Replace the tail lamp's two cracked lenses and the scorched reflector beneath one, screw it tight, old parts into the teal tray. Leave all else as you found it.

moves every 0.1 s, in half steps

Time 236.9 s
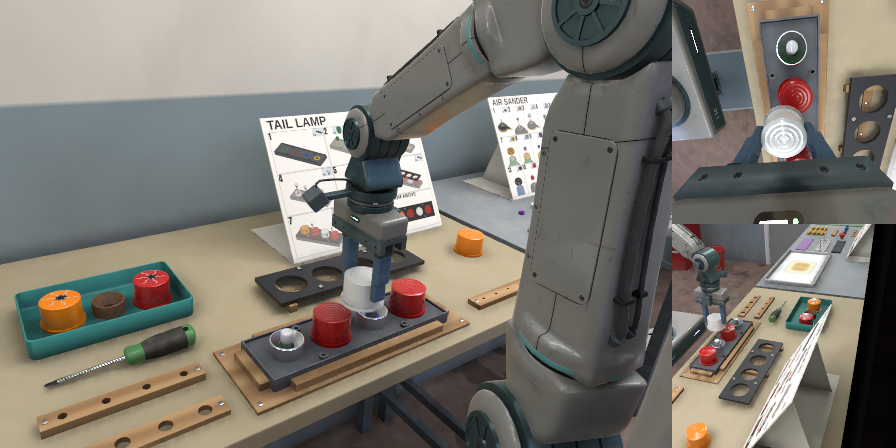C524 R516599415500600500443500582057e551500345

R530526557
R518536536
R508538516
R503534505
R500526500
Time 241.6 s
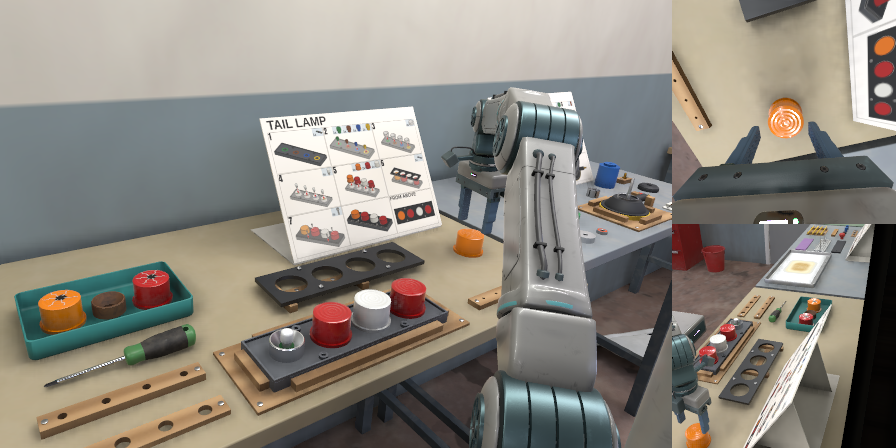C524 R581610505500600500457500590069e570542418

R500500500500502500500
hold
R500500500500500500500
R498504501500500500509
R496524500
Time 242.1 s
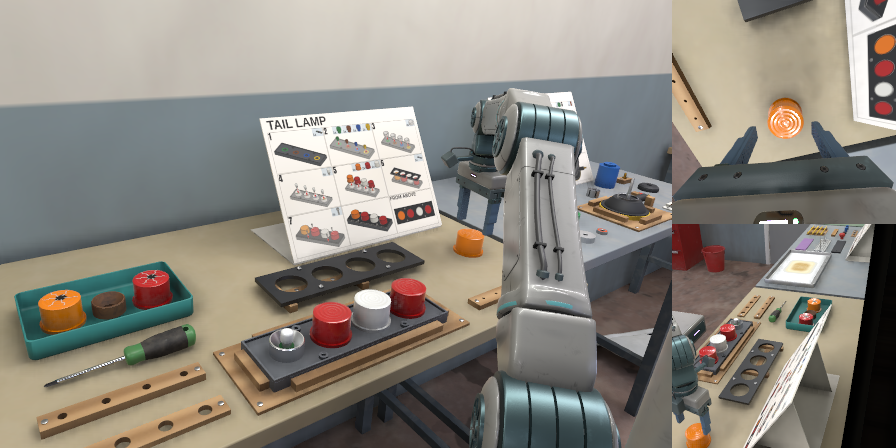C524 R581610505500600500458500591077e570542418

R492544503
R495550503
R498544501
R502526499
hold
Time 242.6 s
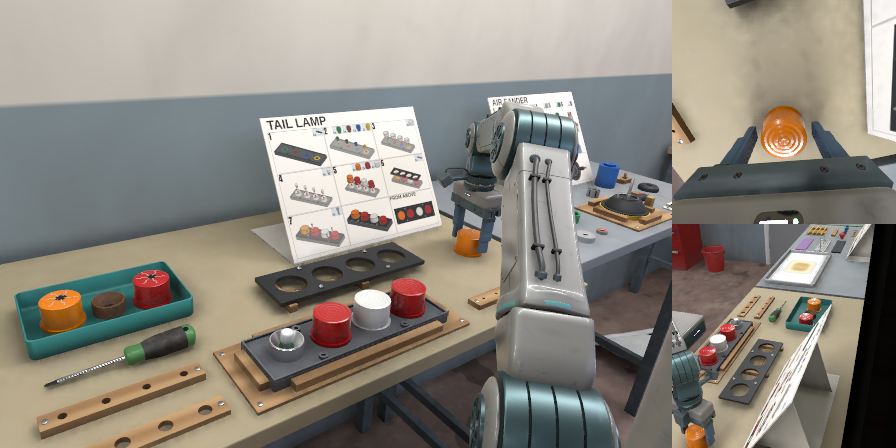C524 R580621506500600500458500591078e570544420

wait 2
R500500500500498500460
R500500500500498500460
R500500500500500500460
R500498500500500500490
R500498500500500500490
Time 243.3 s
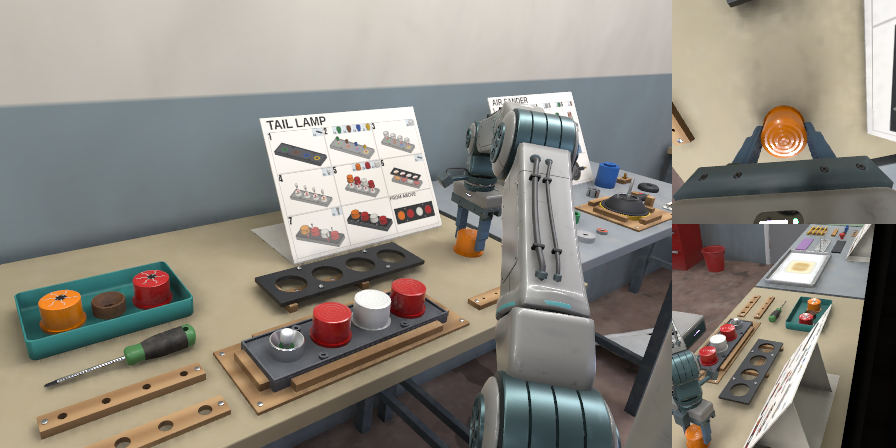C524 R580621506500600500458500591057e570544420

R500500500500500500490
hold
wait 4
R499464498
R495430496
R478418481
